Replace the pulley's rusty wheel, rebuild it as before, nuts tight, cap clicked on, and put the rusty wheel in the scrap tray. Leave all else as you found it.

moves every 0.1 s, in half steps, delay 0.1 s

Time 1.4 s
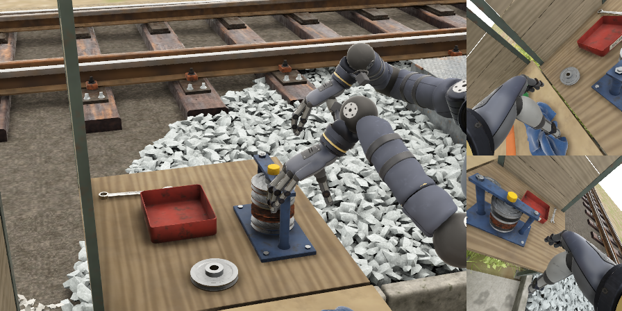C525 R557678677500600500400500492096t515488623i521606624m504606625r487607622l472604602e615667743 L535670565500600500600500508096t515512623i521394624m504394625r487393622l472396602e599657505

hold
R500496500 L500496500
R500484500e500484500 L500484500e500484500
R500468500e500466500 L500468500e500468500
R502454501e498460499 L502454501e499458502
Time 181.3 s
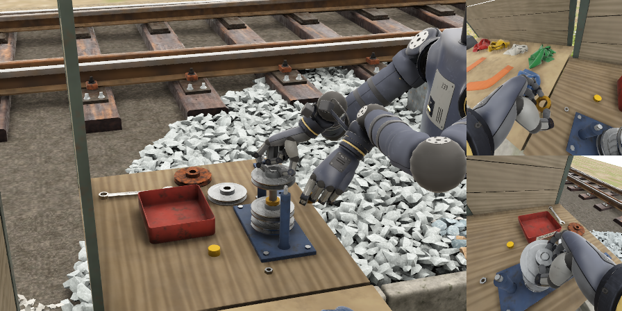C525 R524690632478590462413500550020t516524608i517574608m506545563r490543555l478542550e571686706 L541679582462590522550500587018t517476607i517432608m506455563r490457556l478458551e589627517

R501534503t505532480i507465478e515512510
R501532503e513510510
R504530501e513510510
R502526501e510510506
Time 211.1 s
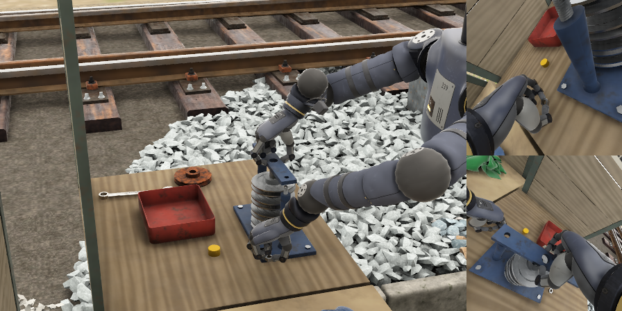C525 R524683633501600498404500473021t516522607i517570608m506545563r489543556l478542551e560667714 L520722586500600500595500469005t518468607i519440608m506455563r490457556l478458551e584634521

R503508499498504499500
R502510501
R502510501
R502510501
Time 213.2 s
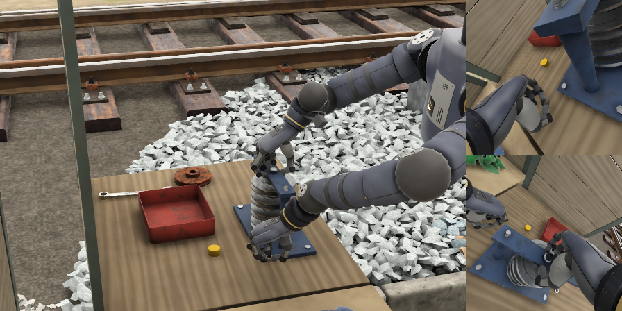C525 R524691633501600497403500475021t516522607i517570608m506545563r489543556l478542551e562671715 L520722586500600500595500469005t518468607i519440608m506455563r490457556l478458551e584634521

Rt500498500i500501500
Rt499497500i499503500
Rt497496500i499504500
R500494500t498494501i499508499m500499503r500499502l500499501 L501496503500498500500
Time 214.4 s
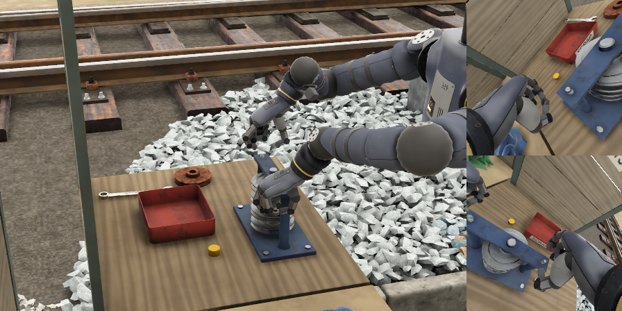C525 R520682655501600497403500475030t516516607i516578608m506543574r490540565l478540558e566666731 L524694595499600500600501492005t518468607i519440608m506455563r490457556l478458551e583622522

R489574571 L529452561499478497500
R491592555502498501500 L528472563501482498500
R492602540l501499501 L520488542500488500500
R494604530502500501500 L509498516
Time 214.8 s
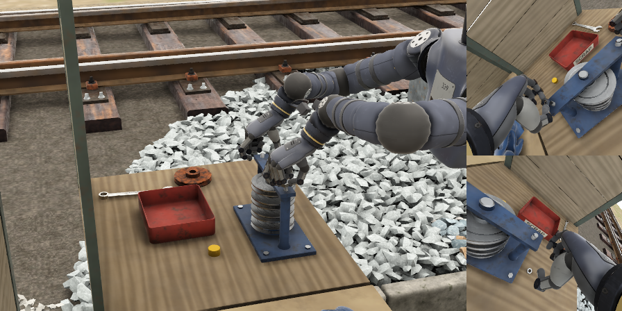C525 R517700670501600499403500474030t516516607i516578608m506543574r490540566l478540558e578669745 L530685608500600500600500507005t518468607i519440608m506455563r490457556l478458551e575616532

R497598523 L503500503
R498586521502500501500
R498556514e516508504
R500526506e506500502
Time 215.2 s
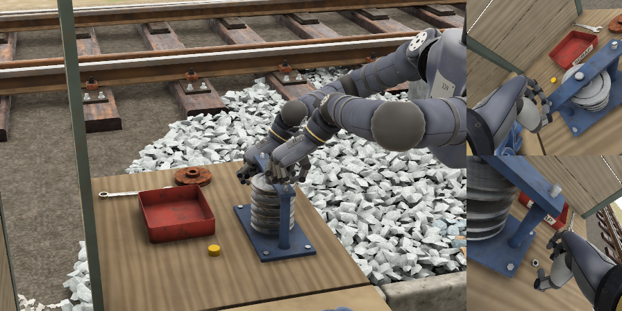C525 R517721675501600500403501474030t516516607i516578608m506543574r490540566l479539559e587675748 L531685609500600500600500508005t518468607i519440608m506455563r490457556l478458551e574616534

R499506502
hold
hold
hold
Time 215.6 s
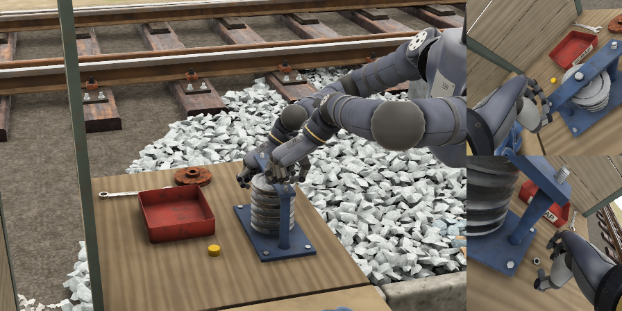C525 R516722676500600500403500474030t516516607i516578608m506543574r490540566l479539559e587675748 L531685609500600500600500508005t518468607i519440608m506455563r490457556l478458551e574616534

L500500500
hold
L498500499
R499500497
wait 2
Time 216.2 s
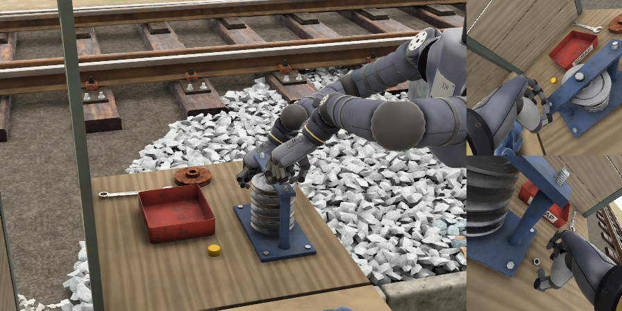C525 R516722675500600500403500474030t516516607i516578608m506543574r490540566l479539559e587675748 L530685609500600500600500508005t518468607i519440608m506455563r490457556l478458551e574616534

L499500502
hold
R500506500t500505499i500495500 L500500500
R500520500
R502528501500498500500i501495500
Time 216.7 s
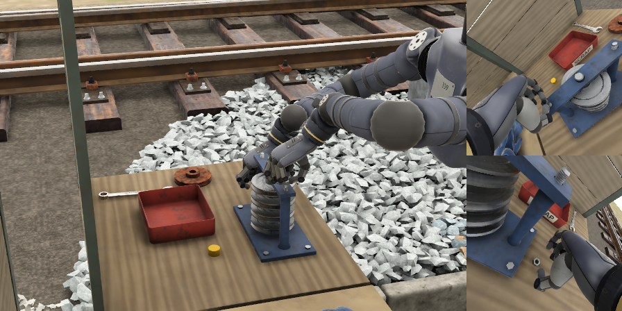C525 R516722676500600500403500474029t516516607i516577608m506543574r490540566l479539559e587675748 L530685609500600500600500508005t518468607i519440608m506455563r490457556l478458551e574616534

R502528501t501504500i501496500
R502526501i500497500
R500526500
R499520502t500498500i500499500
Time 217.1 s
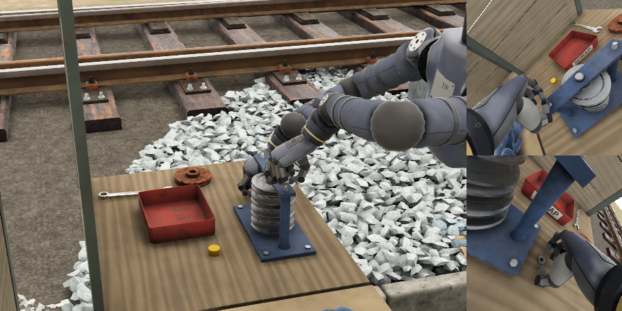C525 R516728676500600500404500473020t516522606i517571608m506543574r490540566l479539559e589677747 L530685609500600500600500508005t518468607i519440608m506455563r490457556l478458551e574616534

R502512501t500502499i501496499m500500498r500500498l500500499
Rt500500499i500499500m500501500r500499500l500500501
Rt500504499i500497499m500500499r500500499l500500499
Rt500500501i499503501m500500501r500500501l500500501
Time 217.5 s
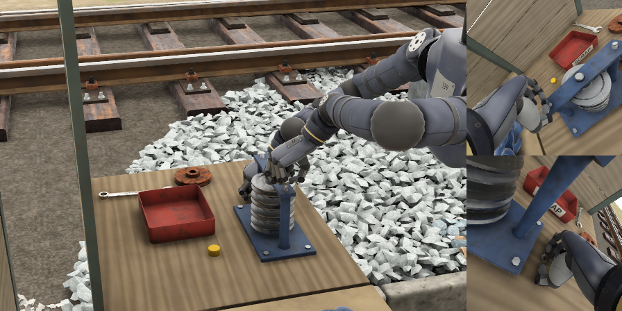C525 R517731676500600500404500473017t517523606i517568607m506543573r490540565l479539559e589678747 L530685609500600500600500508005t518468607i519440608m506455563r490457556l478458551e574616534

Rm500500501
hold
Rt501504500i501495500
Rt501505500i501495500
Ri501495500
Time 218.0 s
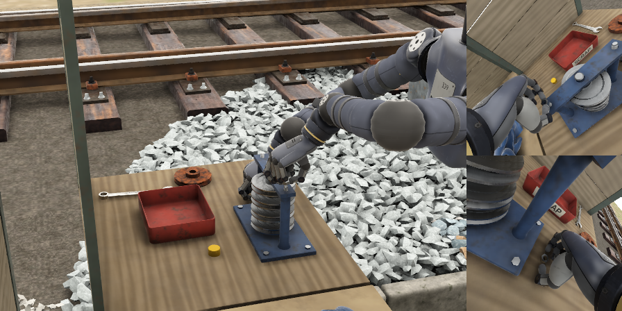C525 R517731676500600500404500473015t517526606i517568608m506544574r490540566l478539560e589678747 L530685609500600500600500508005t518468607i519440608m506455563r490457556l478458551e574616534

Rt500503500i500495500
R500500500i500495500
Rt500502500i500495500
Rt500502500i500495500
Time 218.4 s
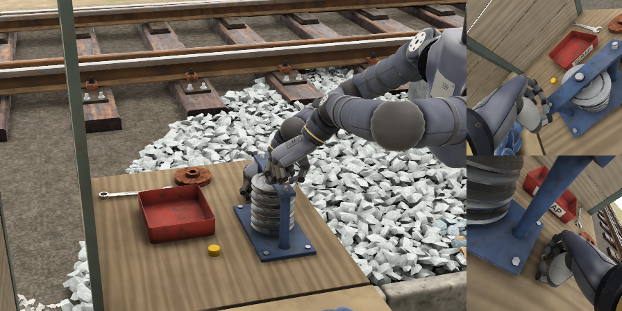C525 R516731676500600500404500473008t517529607i518562608m506544574r490540566l478539560e589678747 L530685609500600500600500508005t518468607i519440608m506455563r490457556l478458551e574616534

Rt500503500i500495500
Rt500501499i500499499
Rt501504498i501497498m500500498r500500498l501500498
R500496500t501507496i501494496m500500497r500500497
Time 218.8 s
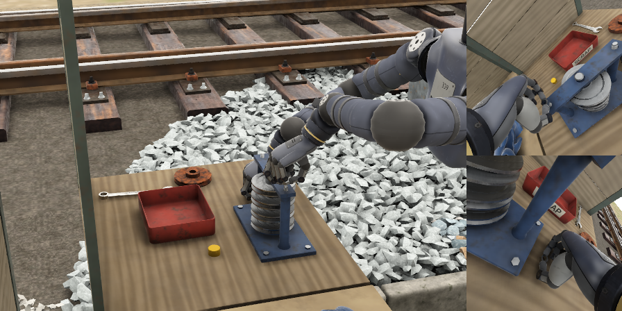C525 R516731676500600500404500473006t517530607i518559608m506544574r490540566l478539560e589678747 L530685609500600500600500508005t518468607i519440608m506455563r490457556l478458551e574616534

R500488500m500500497l501500497
R500474500t500507497i501491496m500500497r500500497l501500497
R500460500m500500497r500500497
R500460500m500500497r500500497l500500498
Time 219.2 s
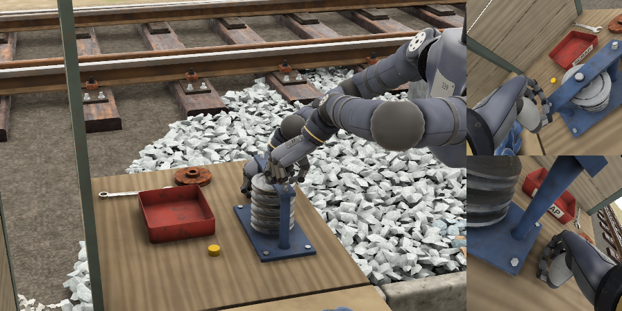C525 R516728676500600500404500473005t518532606i518560608m506544571r490540563l479539557e589677747 L530685609500600500600500508005t518468607i519440608m506455563r490457556l478458551e574616534

R500474500m500500497r500500497l500500498
R500490500
Rm500500497r500501497l500501498
hold
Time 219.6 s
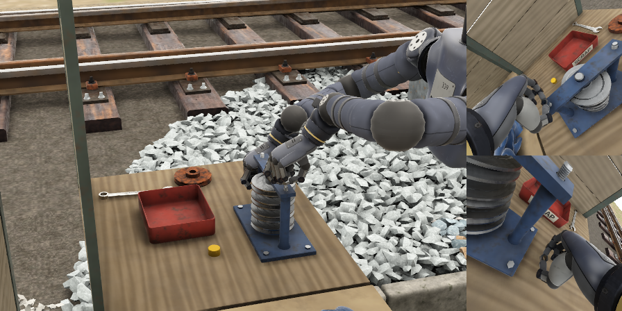C525 R516723676500600500404500473005t518532607i518560608m506544567r490540559l479539554e588675748 L530685609500600500600500508005t518468607i519440608m506455563r490457556l478458551e574616534

Rm500500497l500501498
hold
R495488496500484500500m500501498r499501499l500501499
R484470487500454500500
R473454482500432500500
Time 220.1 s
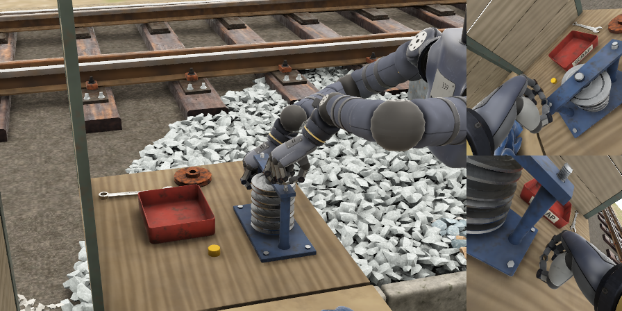C525 R516722675500600500405500469005t518532607i518560608m507544563r490541557l478541552e587675749 L530685609500600500600500508005t519468607i519440608m506455563r490457556l478458551e574616534

R470446479500420500500i502491495r500502499l500501499
R466440478500414500500
R464438477500412500500
R466438478500410500500
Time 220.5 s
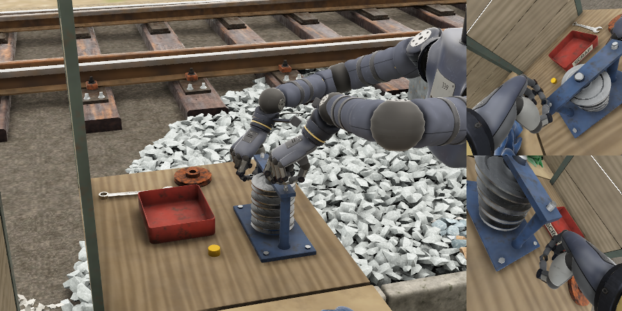C525 R510711671500600501437501422005t518532607i518560608m506545563r490543556l478542551e578665747 L530685609500600500600500508005t519468607i519440608m506455563r490457556l478458551e574616534

R467440476498410499500
R467440474498410499500
R467440474499410502500
R475444477499412502500
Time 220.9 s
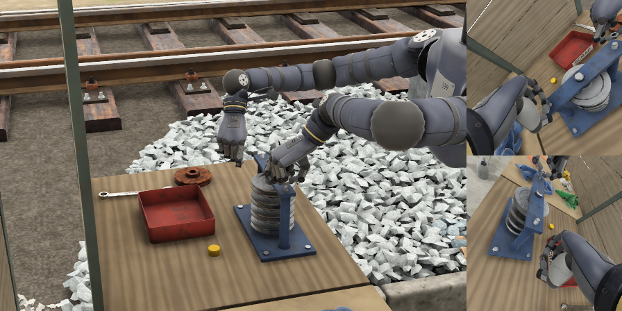C525 R502697666501600500500500400005t518532607i519560608m506545563r490543556l478542551e563658733 L530685609500600500600500508005t519468607i519440608m506455563r490457556l478458551e574616534

R487452478500412500500
R506464479500412500500
R529478481502412501500
R548488483502412501500e485470451 L502500501
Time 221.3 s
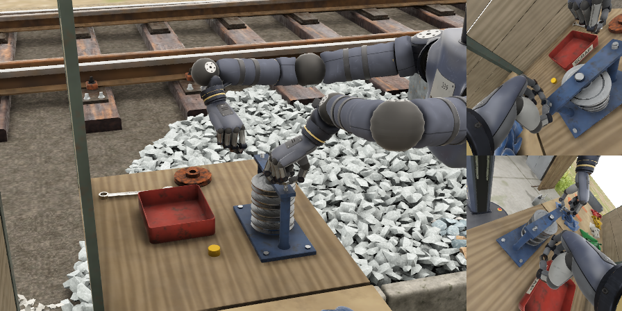C525 R499687660500600499562499422005t518532607i519560608m506545563r490543556l478542551e551647709 L530685609500600500600500508005t519468607i519440608m506455563r490457556l478458551e574616534

R559494483502412501500e492470477
R564498485502414501500e495464496
R564502485501418498500e496460499
R552504489501436498500e496464499
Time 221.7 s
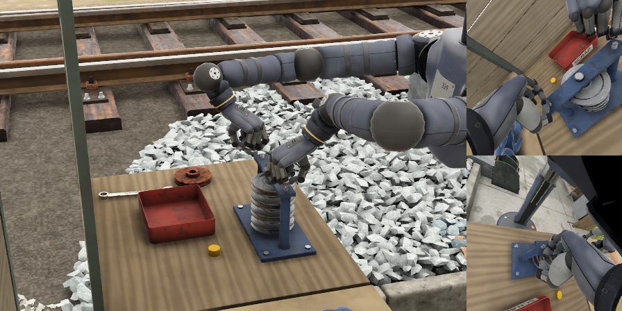C525 R511685656499600500597501477005t518532607i519560608m506545563r490543556l478542551e549640703 L530685609500600500600500508005t519468607i519440608m506455563r490457556l478458551e574616534

R529504492501464498500e499478497
R512502498501486498500
hold
R499500502
